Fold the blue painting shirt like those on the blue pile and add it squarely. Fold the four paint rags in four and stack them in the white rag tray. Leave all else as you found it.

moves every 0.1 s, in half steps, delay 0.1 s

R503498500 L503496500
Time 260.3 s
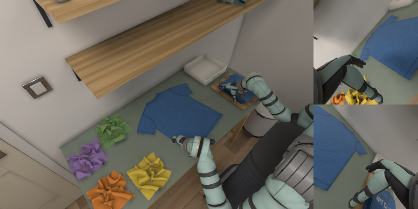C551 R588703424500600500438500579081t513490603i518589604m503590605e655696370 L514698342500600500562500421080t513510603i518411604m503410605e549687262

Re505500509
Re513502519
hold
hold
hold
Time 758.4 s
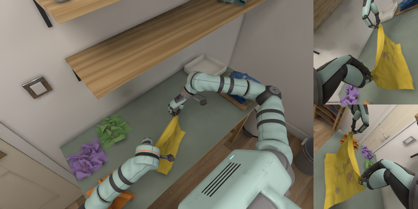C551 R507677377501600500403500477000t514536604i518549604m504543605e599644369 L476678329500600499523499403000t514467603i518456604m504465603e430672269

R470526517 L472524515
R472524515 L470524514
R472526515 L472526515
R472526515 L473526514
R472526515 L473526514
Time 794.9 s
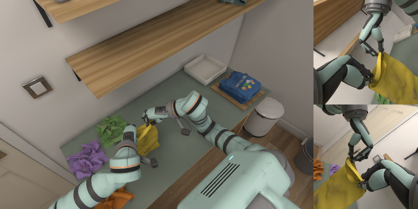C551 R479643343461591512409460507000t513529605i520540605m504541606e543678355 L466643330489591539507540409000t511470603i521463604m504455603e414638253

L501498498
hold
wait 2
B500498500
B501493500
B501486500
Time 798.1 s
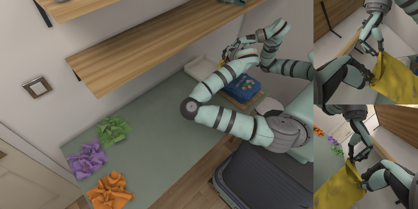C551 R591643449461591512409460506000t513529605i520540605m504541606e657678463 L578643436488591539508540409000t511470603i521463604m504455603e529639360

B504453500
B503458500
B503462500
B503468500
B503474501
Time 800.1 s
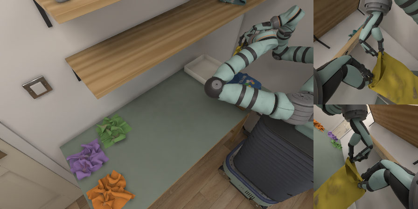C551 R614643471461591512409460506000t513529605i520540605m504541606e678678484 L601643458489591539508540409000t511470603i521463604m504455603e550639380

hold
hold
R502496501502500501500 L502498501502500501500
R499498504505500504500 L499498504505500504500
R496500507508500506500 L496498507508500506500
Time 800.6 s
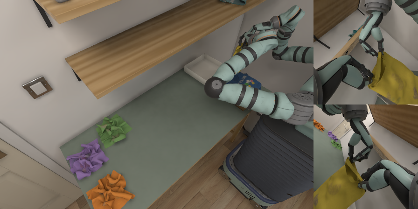C551 R614643472460591513409459505000t513529605i520540605m504541606e678679483 L601644458488591540508541409000t511470603i521463604m504455603e550639380

R497500510509500508500 L497500510509500508500
R494502513509500511500 L497502513509500511500
R491504516511502512500 L493504515511500512500
R492506519512502510500 L490506518512500510500
R492506519512500510500 L490508518512500510500
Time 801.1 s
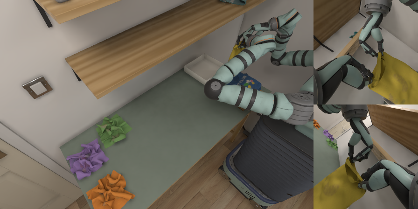C551 R612645476452585521413451502000t513529605i520540605m504541606e676687476 L598644463480585548504550413000t511470603i521463604m504455603e550645381

R489508519512500510500e515524489 L490508518511500512500
R489510519512502510500e521522494 L489508519511500512500
R488510521511502512500e524520496 L488510521512500510500
R486510520509500511500e527518502 L488512521511500509500
R485516521509500508500e523518498 L485514521508502509500
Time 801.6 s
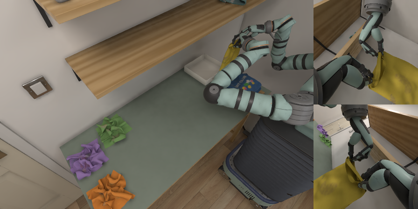C551 R607648482444578530418443497000t513529605i520540605m504541606e681693475 L594648469472577557498559419000t511470603i521463604m504455603e551652381

R482520524508500506500e515520489 L482518524508500506500
R481524526505500507500e511522483 L481524526506500505500
R481526526505500507500e511522481 L481528526506500505500
R481528526506500505500e511520483 L481530526508500506500
R481530526506500505500e512518486 L481530526508500506500
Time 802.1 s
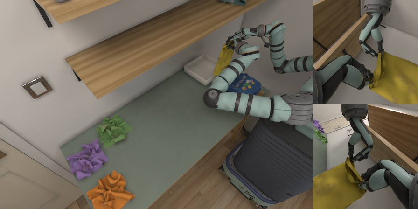C551 R602655490440572534422438493000t513529605i520540605m504541606e685698471 L588654476467572561494563423000t511470603i521463604m504455603e552659380

R482528524e506514490 L481528526
R482526524 L481526526
R482526524 L481526526500502500500
R482526524500502500500 L482526524
R484526523 L481526523498502499500
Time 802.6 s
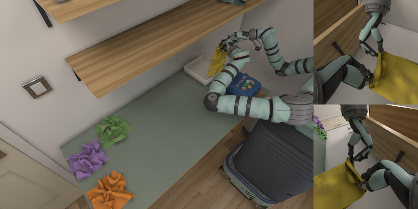C551 R596663497439571536423437492000t513529605i520540605m504541606e686700469 L582663484466570563492565424000t511470603i521463604m504455603e553663380

R484526523500502500500 L481528523
R482526524 L482526524
R481524526498502499500 L481524526500502500500
R482522527e499492510 L480522527
R481522526500502500500e506488518 L480522527500502500500
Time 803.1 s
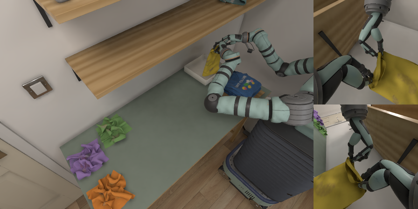C551 R590671504440572536422438494000t513529605i520540605m504541606e686700470 L576671491468571563492564424000t511470603i521463604m504455603e554666381

R480520527502504501500e503488515 L480520527500504500500
R481520529502504501500 L480520527
R481522526 L478520526500502500500
R478522526500502500500 L477520528500502500500
R480520527498504499500 L480522527500502500500
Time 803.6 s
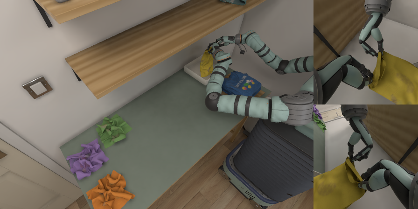C551 R584678512441571538422437496000t512529605i520540605m504541606e685697473 L570678500469571563490564424000t511470603i521463604m504455603e556667385

R481522526 L480522527
R481522526 L480522527498502499500
R482522527498500499500 L480522527
R481522526498502499500 L481522526498500499500
R481522526498502499500 L481524526498500499500
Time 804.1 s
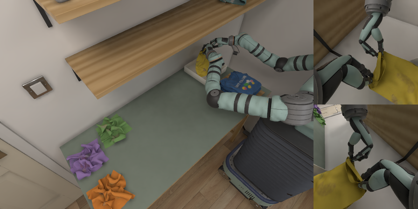C551 R578686520442573537421438498000t512529605i520540605m504541606e682693475 L563685508471572563489563423000t511470603i521463604m504455603e559667390

R482524524 L481524526
R482524524498502499500 L479522525498502499500
R482524524 L482524524
R481524523498500499500 L482526524498500499500
R481524523 L482526524498498499500
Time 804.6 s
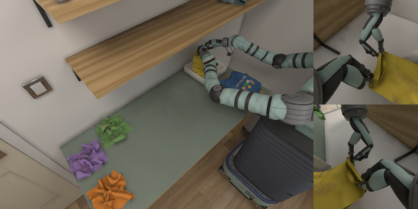C551 R572694528444574537420439500000t512529605i520540605m504541606e676686477 L557693515473573562489562422000t511470603i521463604m504455603e565667398

R484524523498500499500 L482524524497498497500
R486522520497500497500 L483524520
R487520518 L486520517498500499500
R491514514 L490516512
R495508506 L494508508
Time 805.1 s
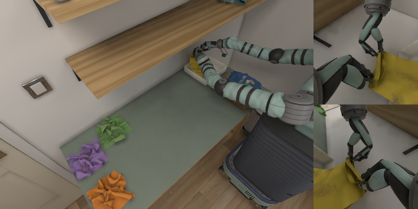C551 R567701535444575535420440501000t512529605i520540605m504541606e668677477 L552701522474575561491560421000t511470603i521463604m504455603e573665407

R500502500
hold
hold
hold
hold
R505494494498500499500
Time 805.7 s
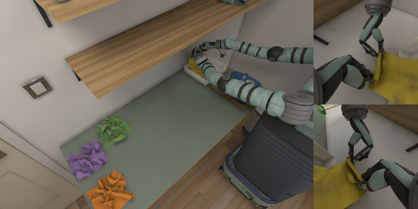C551 R566702536444575535420441501000t512529605i520540605m504541606e666675477 L551702523474575560491560421000t511470603i521463604m504455603e575665409

L504498493
L505496491
hold
hold
hold
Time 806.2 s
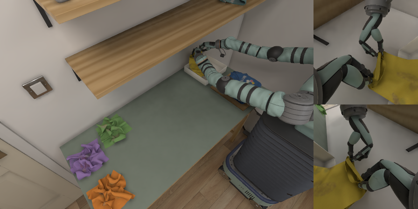C551 R566702536445576535419441501000t512529605i520540605m504541606e666675477 L551702523474575560491560421000t511470603i521463604m504455603e574665408

R506498492497500497500 L508498494495500496500
R510500488491500492500 L511502491491500492500
R513502485485500487500 L511504483485500487500
R517504480482500485500 L517506480480502483500
R518506476477500481500 L518512476477502481500
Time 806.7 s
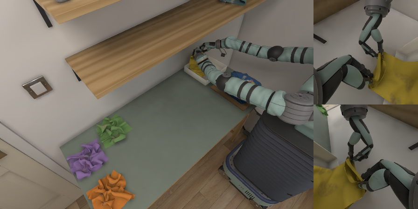C551 R567704534451582528415447506000t512529605i520540605m504541606e668675478 L554704521480582554495554416000t511470603i521463604m504455603e573656409

R520510473474500478500 L519514471473500480500
R522510471473502480500 L518512466473500480500
R524512471473502480500 L517510464473500480500
R523510470475502479500 L518512466473500482500e533472523
R522508471479502482500 L517512470476502485500
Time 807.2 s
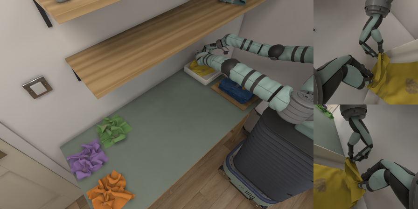C551 R573709526469595507407468517000t512529605i520540605m504541606e669674480 L559708514499594534503534406000t511470603i521463604m504455603e579640416

R518506476485502487500 L515512473480502486500
R513504482489500491500 L512506479486500491500
R509500489494500495500 L509502486494500495500
R505498494497500497500
hold
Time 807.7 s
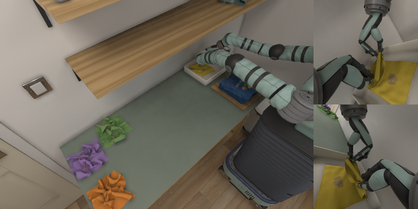C551 R576711522478598497404479521000t512529605i520539605m504541606e670674480 L562711510508597522505521402000t511470603i521463604m504455603e581639417

L501496496499500502500
hold
hold
hold
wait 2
R502494494
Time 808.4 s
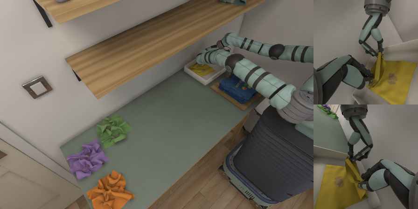C551 R576711522478598496404480521000t512529605i520539605m504541606e669674480 L562711510507598521504521402000t511470603i521463604m504455603e581639417

L501496496
hold
hold
hold
Le491514495
L502498494e482518490
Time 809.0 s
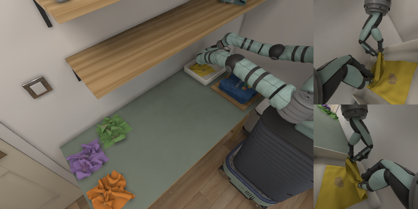C551 R576711522478598496404480521000t512529605i520539605m504541606e670674480 L562711510507598521504521402000t511470603i521463604m504455603e580640416

Le482520490
Le485522490
Le486524491
Le488524493
L501496496e489526491
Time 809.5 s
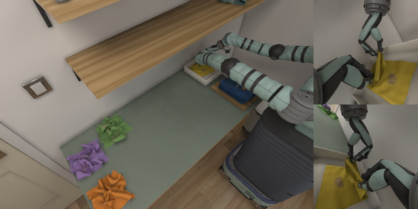C551 R576711522478598496404480521000t512529605i520539605m504541606e670674480 L562711510507597521505521402000t511470603i521463604m504455603e575643413

Le491526492
Le491526492
Le491530492
R504496495 L504498495
R506500492498500499500 L505500491498502499500
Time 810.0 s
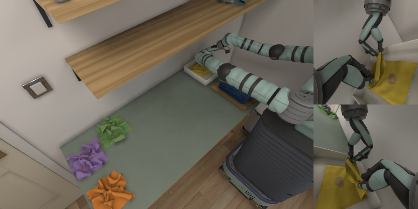C551 R576711522478598496404480521000t512529605i520539605m504541606e670674480 L562711510508598521505521402000t511470603i521463604m504455603e572647410

R510504488497502497500 L507502488497502497500
R510508485495504496500 L509508486494504498500
R511514483492504494500 L510514485493504496500
R511518483492504491500 L510518485491504495500
R510520485494504492500 L510520488490504497500
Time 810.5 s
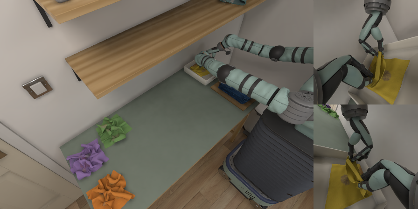C551 R579715519484598492404486525000t512529605i520539605m504541606e671677480 L563715507512598515502514401000t511470603i521463604m504455603e572650410

R509524486494504492500 L508522491490504497500
R508524491495504491500 L508524491490504497500
R506524492496504492500 L506524492490504499500
R504520493498502493500 L505520494493502502500
R504516495498502493500 L505516491496500502500
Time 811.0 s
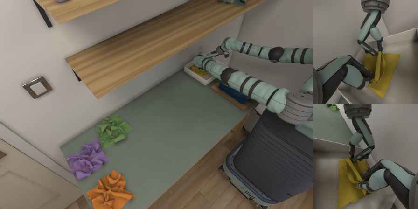C551 R580723517491599488404495528000t512529605i520539605m504541606e669677478 L564723506514599505499505400000t511470603i521463604m504455603e581658415

R504508495 L506508490496500502500e535528511
Le526518509
hold
hold
hold
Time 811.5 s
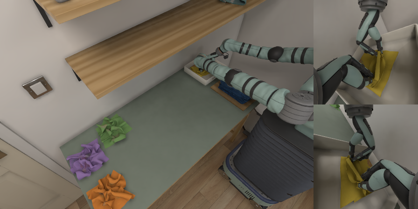C551 R580724517493599488404496529000t512529605i520539605m504541606e668676477 L565724506513599503499503400000t511470603i521463604m504455603e586662417

R503500497 L504498493
R504502495502500501500 L502502491503500500500
R504506495 L503506490
R505508497500500503500 L505508488503500500500
R505508497502500504500 L506508490503500500500
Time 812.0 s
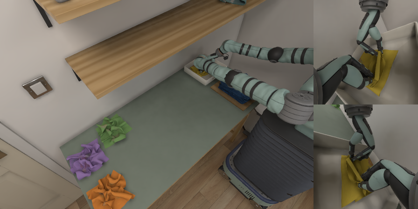C551 R580726516491599488404495529000t512529605i520539605m504541606e668677477 L565727505514599505499505400000t511470603i521463604m504455603e586663416

R505508494 L505508491503500500500
R505508494500500503500 L503506490503500500500e494506495
R504504495 L503502490503500500500e490502494
R503500497 Le497504497
L504498493
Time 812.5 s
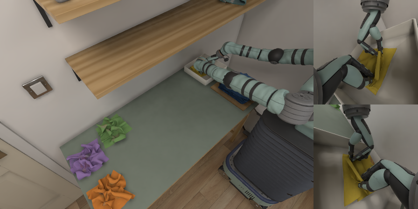C551 R581728516489599489405493529000t512529605i520539605m504541605e669679477 L565729505514599507499507400000t511470603i521463604m504455603e584664415

hold
Lt503489497
Lm500501500
R505500497t502508497i498499499m500503499 Lt503495499i497500500m500497501
R508500496t501495500i499512502m499515501 L502498491499500502500t502506501i498488502m499489502
R509500495500500497500t501486500i498522501m500518501 L502498491497500500500t502514501i498477502m500485502
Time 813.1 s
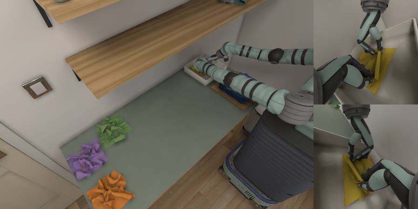C551 R581729516489599489405493529000t512530605i520541605m504543605e670680477 L565729505514599507499507400000t510469603i520461604m504454604e584664415

R509498495t501483500i499521501m500520500 L502498488t502516501i499478501m500484501e496500499
R509498495500500497500t500483499i498517499m500517499 L503498487497500500500t501516501i499483499m500487500e482494493
R508498496t500487499i499508499m500514498 L503498487t501515501i499491498m500490500
R508498496498500499500t500490499m500505500 L502498488t501513500i500497499m499493500
R507496495498500499500i500500499m500499501 L502498488498500499500t500511501
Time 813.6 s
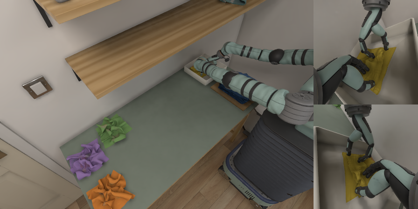C551 R583729516491599488404495529042t513512604i518565605m503568604e671681477 L565729504514599505499505400033t514482604i518437605m504435605e581662414

R507496495t500501500i500499500m500501501 L503498487497500500500t499509500
R508496496500500497500t500510500i500497500m500499500 L503498487t499498501i500502500m500499501
R509496495t500515500i500495500 Lt499490499i499505499m500502500
R508496494t500515499i500494499m500497499 L502498488498500499500t500484498i499508499m500504500
R507498495498500499500i500495499 L503500487497500500500
